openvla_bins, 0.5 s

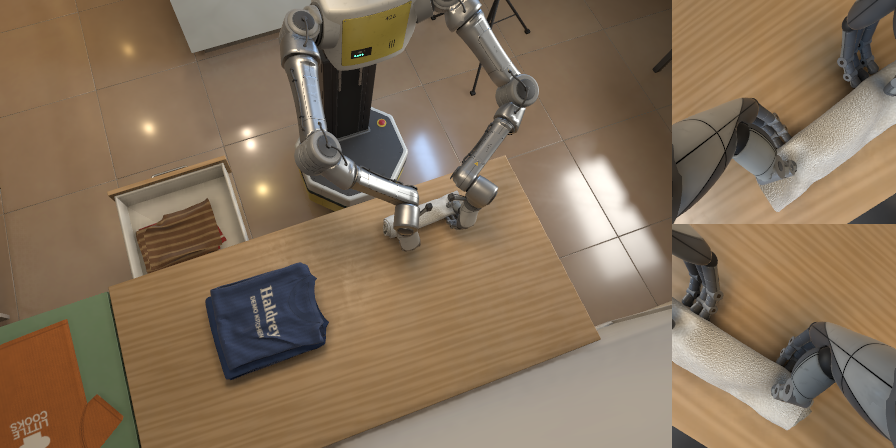R 241 21 1709, -12 -28 95, 35 89 30, 30, tips 15 28 134, 25 74 135, 6 75 135, -11 73 131. L 399 -41 1732, -27 -23 93, -19 -94 -29, 29, tips 15 -27 134, 25 -73 135, 6 -72 135, -11 -73 131. Base. Camera 2459, 0 -33 -94

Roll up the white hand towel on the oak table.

129 130 126 84 143 123 109 127 120 128 128 132 128 128 131 128 128 134 128 129 130 126 84 143 123 110 127 136 128 128 124 128 128 122 128 128 122 128 128 128 128
